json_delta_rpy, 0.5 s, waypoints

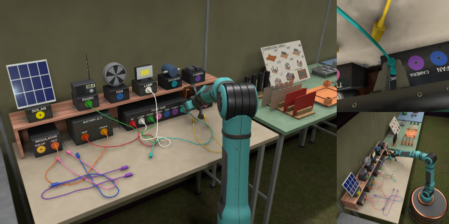R 830 -92 50, 70 20 -69, -27 96 0, 12. Base. Camera -638 446 819, 86 -25 -45, -28 -96 -1

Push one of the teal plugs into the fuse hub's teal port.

{"arm": {"position": {"x": 20.1, "y": 4.5, "z": 0.0}, "grip": 0.00}, "base": {"forward": 0.5, "left": 0.2, "turn_left": 0.0}}
